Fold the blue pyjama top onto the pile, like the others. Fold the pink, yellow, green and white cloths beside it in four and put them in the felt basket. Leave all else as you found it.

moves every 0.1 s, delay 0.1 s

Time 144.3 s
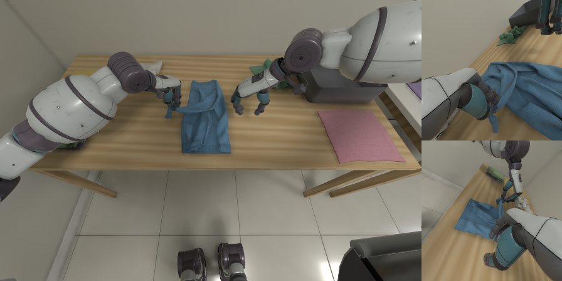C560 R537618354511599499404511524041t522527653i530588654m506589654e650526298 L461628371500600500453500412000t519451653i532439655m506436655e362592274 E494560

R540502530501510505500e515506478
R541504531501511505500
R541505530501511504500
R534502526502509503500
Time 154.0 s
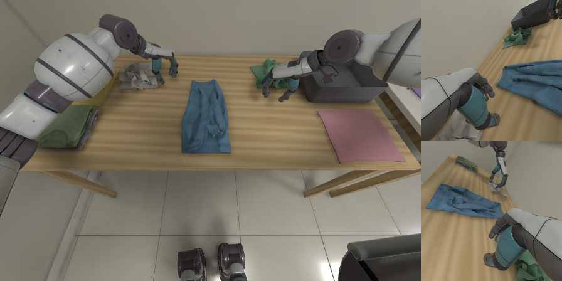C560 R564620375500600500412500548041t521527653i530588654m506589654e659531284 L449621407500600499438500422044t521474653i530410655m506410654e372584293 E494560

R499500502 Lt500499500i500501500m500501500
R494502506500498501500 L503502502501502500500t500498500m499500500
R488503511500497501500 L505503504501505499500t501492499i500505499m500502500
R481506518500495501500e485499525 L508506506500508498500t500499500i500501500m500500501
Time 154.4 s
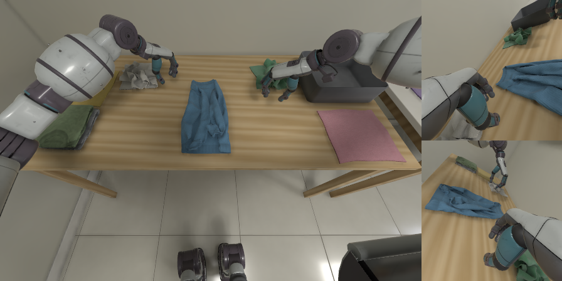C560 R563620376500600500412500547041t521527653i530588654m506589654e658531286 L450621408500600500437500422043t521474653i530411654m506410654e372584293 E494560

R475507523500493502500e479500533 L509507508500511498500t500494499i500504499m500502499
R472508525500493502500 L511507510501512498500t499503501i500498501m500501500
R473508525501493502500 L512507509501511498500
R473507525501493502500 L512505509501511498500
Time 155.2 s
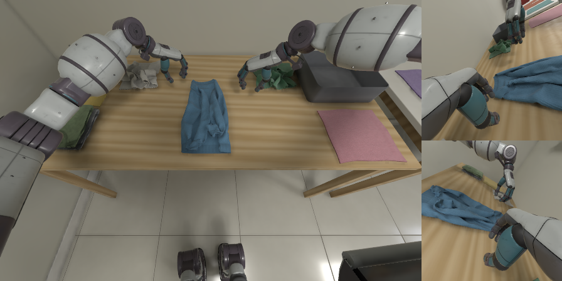C560 R541626396495600500404495528041t521527653i530588654m506589654e639536311 L459627414505600502416505445040t521472654i530412655m506412654e383586302 E494560

R473509525501493502500 L512508508501511498500
R473507525501493502500 L512506508501512498500
R473507525501493501500e467513524 L511507509501512498500
R473507525501493501500e465512523 L512507509501511499500
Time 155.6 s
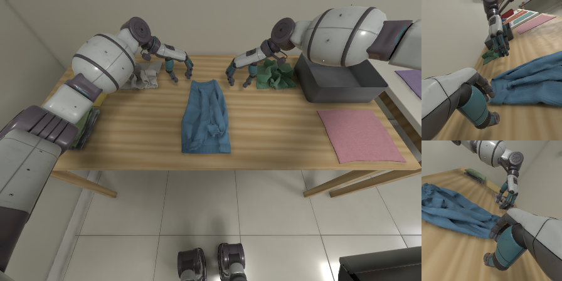C560 R529630406491600499402492518041t521527653i530588654m506589654e626543322 L464630418508600502408508461040t521472654i530412655m506412654e392586307 E494560

R472507525501493502500e464514521 L512507509501511499500
R473509525501493502500e462516520 L512506509501511498500
R473508526501493502500e459516519 L512507509501511498500
R473508525501493501500e456515519 L511507510501511499500
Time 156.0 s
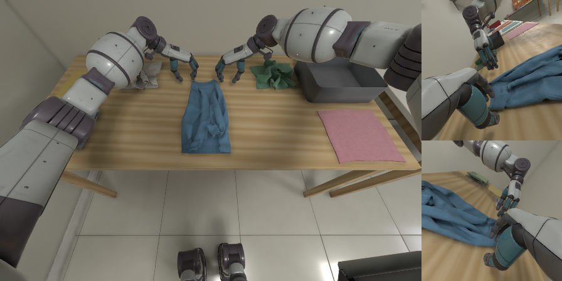C560 R518633417489599499401489507041t521527653i530588654m506589654e610550331 L469633422511599502403511477040t521472654i530412655m506412654e402585313 E494560

R473507524501494501500e454514517 L511506509501511499500
R478507519501495501500e460512513 L509505507500509499500
R484503515501496501500e469507508 L507503505500506499500
R493503507 L504502502500503500500
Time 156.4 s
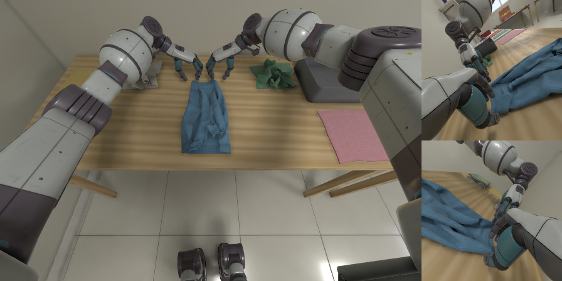C560 R506636427486599498401486497041t521527653i530588654m506589654e591556338 L474635426514599501401514492040t521472654i530412655m506412654e415581320 E494560

R497500502
R498499499m499502500 Lm500497501
Lm500496501
Ri500499500m500501500 Lt500498500i500503500m500499501
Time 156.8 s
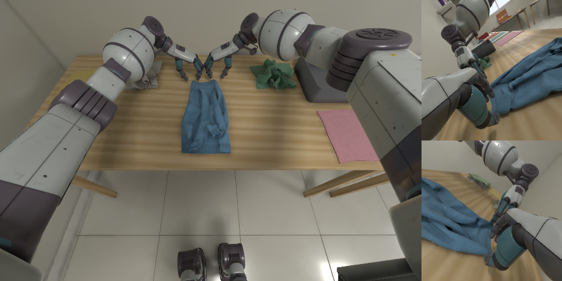C560 R505636429485599498401485496040t521527653i530588654m506586654e586557340 L474636427515599501401515495039t521472654i530412655m506414654e417580321 E494560

R499501499500499500500t500501500m500500501 L501501500500500500500
R500502499500499501500t500506499i500496499m500498499 L501502499500500499500
R501504498500500502500t500502500i500499500m500501500 L501504499500500498500
R503506498501500503500t500504500i500497500m500499500 L500506499500500497500m500500499
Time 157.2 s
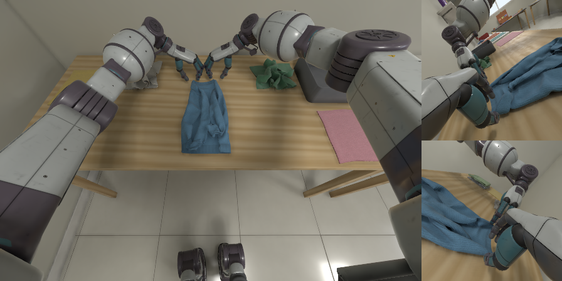C560 R505637429484599498401484495037t522529653i530587654m506586654e586558339 L474636426516599501401516495036t521471654i530414655m506414655e417580321 E494560

R503507498500500504500t500499501i500501501m500502501 L499507499500500496500
R502508498500500504500 L499508499501500496500
R501509499500500503500 L499509500501500497500
R501510500t500499500 L499510500
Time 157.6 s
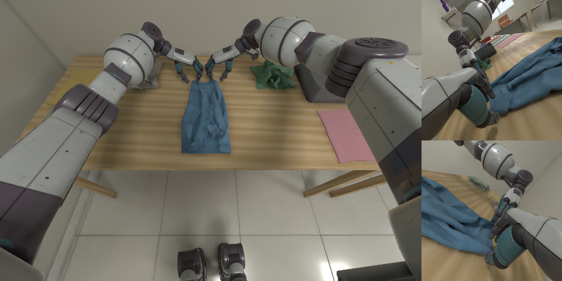C560 R505640428479598499402479495036t521530653i530586655m506586655e588562338 L475639426521598501402521495036t521470654i530414655m506414654e417583320 E494560

R501511500 L500510500
R500511500 L500511500
R500510500 L500510500
R500508500 L500507500
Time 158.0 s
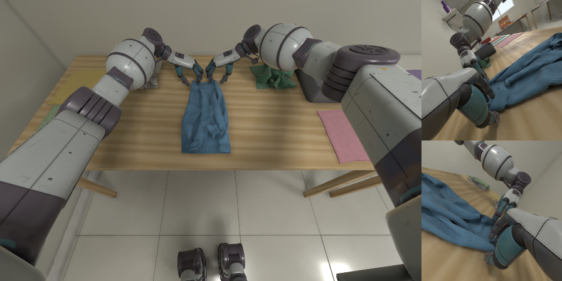C560 R505644428478597499403478495037t521529653i530586655m506587655e587565338 L475644426522597502403522495036t521470654i530414655m506414654e419584320 E494560

L500505500
hold
L501505501
hold
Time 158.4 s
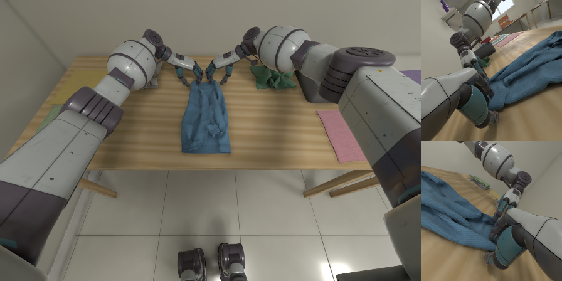C560 R505645428478598499403478495036t521530653i530586655m506587655e586566338 L474645427522598502403522495035t521469653i530414655m506414654e420584321 E494560

Rt500501501i500497500m500498500 Lt500498500i500503500m500501501
Rt500504500i500494500m500495500 Lt500495500i500506500m500504501
Ri500494500m500494500 Li500506500m500505500
Rt500506500i500494500m500494500 Lt500495500i500506500m500506500
Ri500494500m500494500 Lt500496500i500506500m500506500
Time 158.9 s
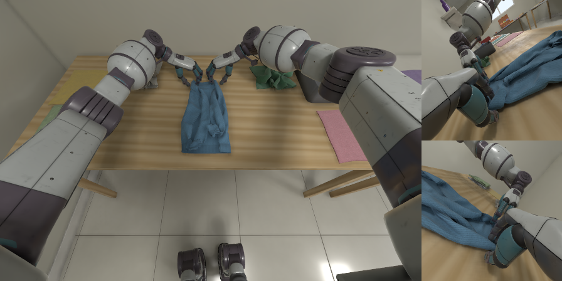C560 R506645428478598499402478495029t521532653i529581655m506583655e586566338 L474645427521598502402521495027t521466653i530419655m506417655e420584321 E494560

Rt500504500i500494500m500494500 Lt500496500i500506500m500505500
Rt500505500i500493500m500494500 Lt500495500i500507500m500506500
Rt500505500i500493500m500494500 Lt500495500i500507500m500506500
Rt500505500i500493500m500494500 Lt500495500i500507500m500506500
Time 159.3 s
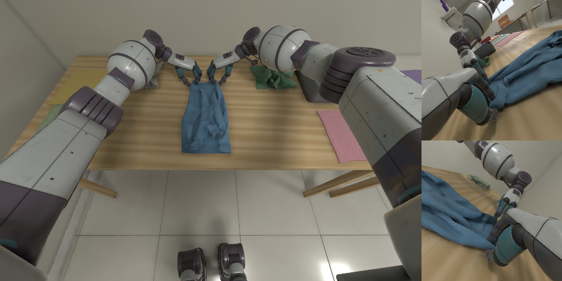C560 R506645428478598499403478495018t521537653i529574655m506575655e586566338 L474645426521598502402522495016t521462653i530426655m506424655e420584320 E494560

Rt500505500i500493500m500494500 Lt500495500i500507499m500506499
Rt500505500i500493500m500494500 L501503500t500495500i500507499m500506499
Rt500505500i500493499m500494500 Lt500495500i500507499m500505500
R500502500t500505500i500494499m500494500 Lt500495500m500504500
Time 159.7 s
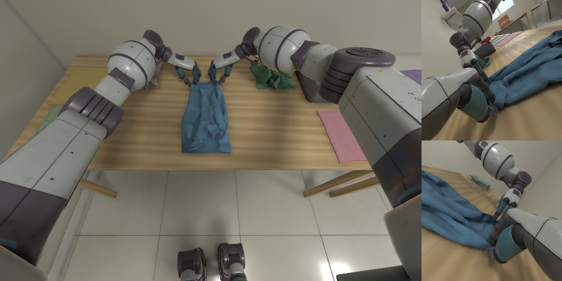C560 R505646428478598499403478495004t521543653i530567656m506568655e586566338 L474645426522598502403522495003t521456653i530435655m506432654e420584320 E494560

Rm500493499 Lt500494500m500505500
Rt501513496i500489496m501495497 Lt500493499m500505500
Rt503525491i499483493m501491495 Lt501492498i499507498m500501500
Rt504534487i499478491m501489494 Lt502480493i499514494m500504497
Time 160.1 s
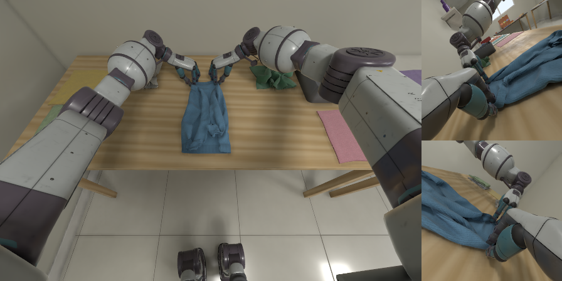C560 R505646428478598499403478495001t521542655i530563655m505564656e586566338 L474645426522598502403522495000t521454654i530435656m506437655e420584320 E494560

Lt503471488i498521491m500508495
R501503501 Lt504467486i499522490
Lt504467487i497520491m501507497
Ri501479491
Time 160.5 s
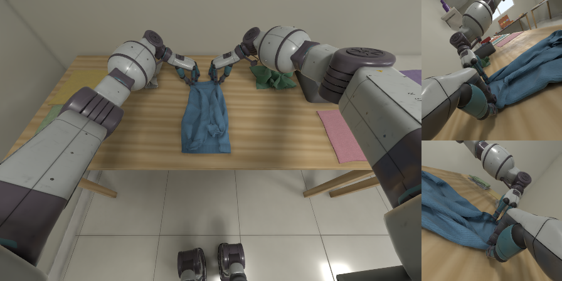C560 R505646428478598499403478495000t520543654i527563655m505564655e586566338 L474645426522598502403522495000t521454654i533439654m505440653e420584320 E494560

L500503501
R501504501
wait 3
L500504501
hold
R500505500
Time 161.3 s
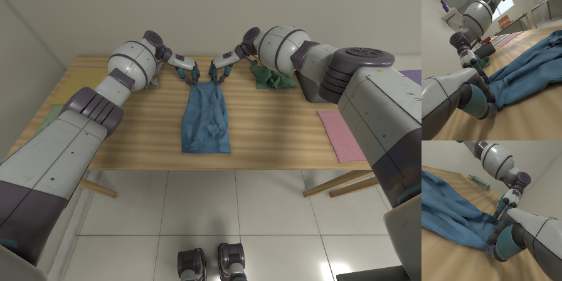C560 R505646428478598499403478495000t521543654i530563655m505564655e586566338 L474645426522598502403522495000t520452654i530437655m506439654e420584321 E494560

hold
hold
L500505501
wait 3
R500500500501500500500e506495499 L500499500501500500500
R500492499504500499500e515489498 L500491499503500501500
R500482497506500498500e524483496 L500481497506500502500
R500472494508500498500e529479494 L500472494508500503500e467504487
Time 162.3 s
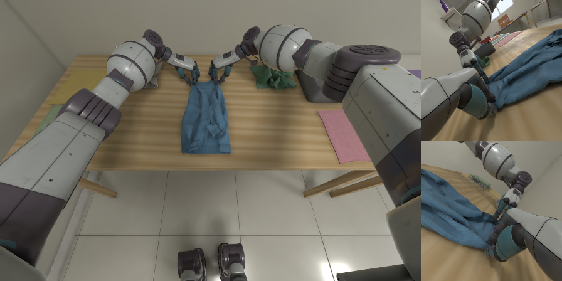C560 R505645428479598501402479495000t521543654i530563655m505564655e589564337 L474644426521598503402521496000t519452654i530437655m506439654e418585318 E494560

R501471489509500499500e533480491 L500472489509500502500e465505484
R500471488510500501500e534481489 L500471487510500500500e466506482
R501474486509500501500 L500475485509500500500
R501476484509500501500 L500477484509500500500
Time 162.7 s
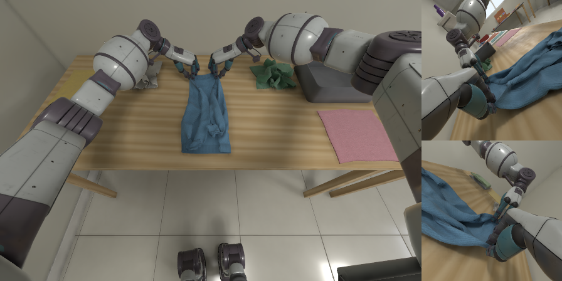C560 R505633425481597514402482492000t521543654i530563655m505564655e602555334 L475632423518597517402518498000t519452654i530437655m506439654e403588313 E494560

R501477481509500501500 L501478482509500499500
R501478479509500501500 L501478479509500499500
R500479478508499501500e526483486 L501480477508500500500
R500480477508499501500 L500481477508501500500
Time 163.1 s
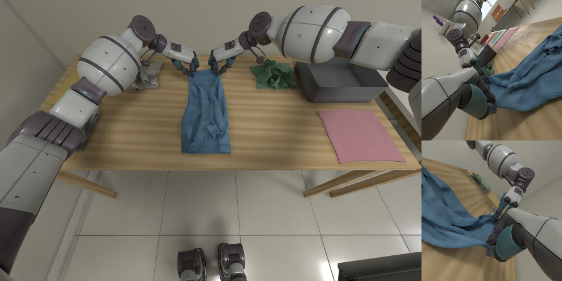C560 R506623417480594528402482490000t521543654i530563655m505564655e615549328 L475622415517594530402518500000t519452654i530437655m506439654e391591304 E494560

R501483476508500500500 L501484476508501500500
R501485475508500500500 L501485475508500500500e477502480
R501485473507499501500 L501486474508500500500e477501480
R501487472507499501500 L500487473508501500500
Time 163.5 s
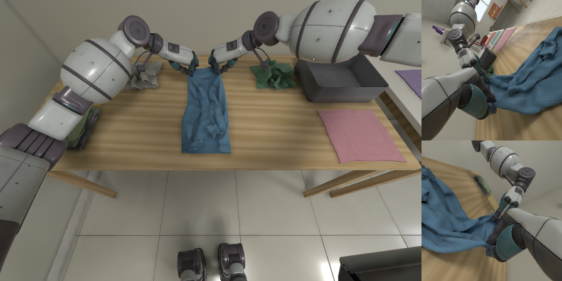C560 R506615408480590539402483488000t521543654i530563655m505564655e625541322 L475614405516590541401517502000t519452654i530437655m506439654e381592296 E494560

R501489472508500500500 L501490472507501500500
R500489473507500500500e515480487 L501491473507500500500
R500492477505499501500e512483489 L501493478506500500500
R500496483504499501500e507488493 L500496484504500500500
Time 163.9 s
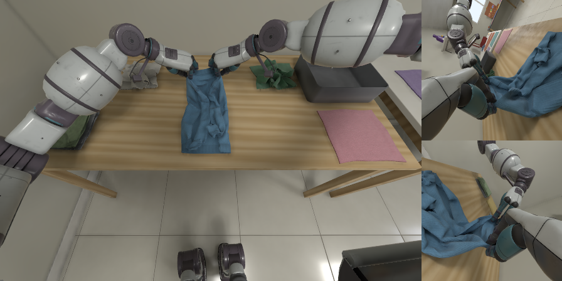C560 R507609396479584549402484486000t521543654i530563655m505564655e633533316 L476609394516584551401516505000t519452654i530437655m506438654e373593287 E494560

R500499491502500500500e504494496 L501498493
L500500498
L500501500500501500500
hold
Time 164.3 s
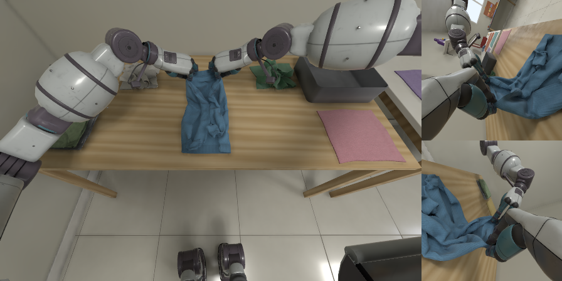C560 R507608392478582553402484485000t521543654i530563655m505564655e635530314 L476607390516582555401516505000t519452654i530437655m506438654e370594284 E494560

R500500500
hold
hold
hold
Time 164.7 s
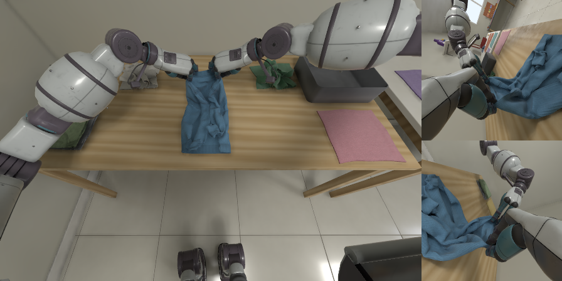C560 R507608392478582552402484485000t521543654i530563655m505564655e635530314 L476608390516582555401516506000t519452654i530437655m506438654e370594283 E494560

R500499497502500500500 L500498497502500500500
R501496492504500500500 L500496492504500500500
R501494485507500500500e509492491 L501494485507500500500
R500493480508500500500e514504487 L501493481509500500500
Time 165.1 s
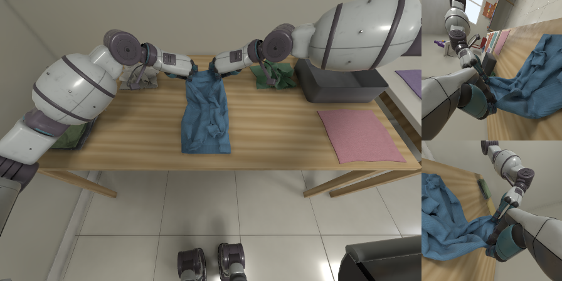C560 R507607390478580556402484484000t521543654i530563655m505564655e636529313 L476607388516580558401515506000t519452654i530437655m506438654e369594282 E494560

R500495478509500500500 L501495479509500500500
R501496478509500500500 L501497479509500501500
R501498478509499500500 L501497479509500501500
R501499477509499501500 L501499477509500500500
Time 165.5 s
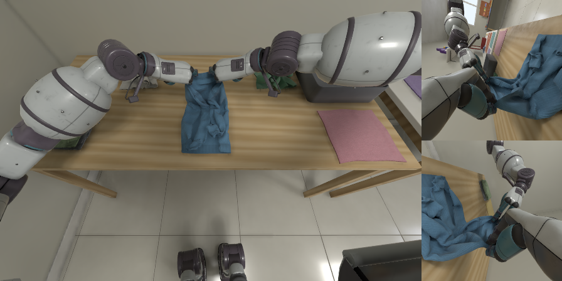C560 R507604381478572566402486483000t521543654i530563655m505564655e642534307 L476604379515572568401513508000t519452654i530437655m506438654e364596274 E494560

R501500476510500501500 L500500477510500500500
R501501476510500500500 L500501476510500500500
R501502475510500500500 L501502475509500501500
R501504474509500501500 L502505474509500501500
